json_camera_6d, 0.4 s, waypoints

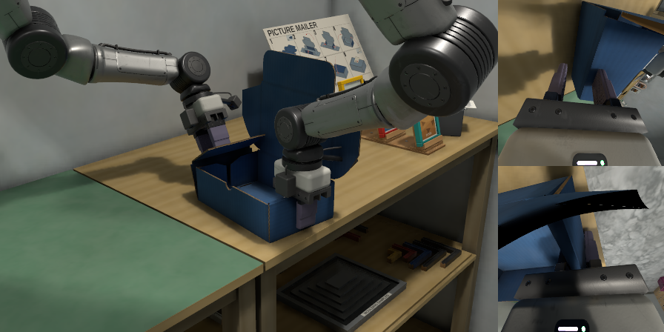R 94 93 1016, 2 93 37, 61 29 -74, 16. L -70 -37 1190, 34 94 -8, 51 -26 -82, 44. Base. Camera 488, -2 -93 -37
{"right": {"position": [0.094, 0.093, 1.016], "rotation": [0.793, -0.241, 0.560, 0.609, 0.287, -0.739], "gripper": 0.016}, "left": {"position": [-0.070, -0.037, 1.190], "rotation": [0.791, -0.238, 0.564, 0.507, -0.260, -0.822], "gripper": 0.044}, "base": [0.000, 0.000, 0.000]}

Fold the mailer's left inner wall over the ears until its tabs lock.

{"right": {"position": [0.094, 0.097, 1.016], "rotation": [0.791, -0.241, 0.563, 0.612, 0.282, -0.739], "gripper": 0.016}, "left": {"position": [-0.046, -0.021, 1.163], "rotation": [0.791, -0.239, 0.563, 0.521, -0.220, -0.825], "gripper": 0.044}, "base": [0.000, 0.000, 0.000]}
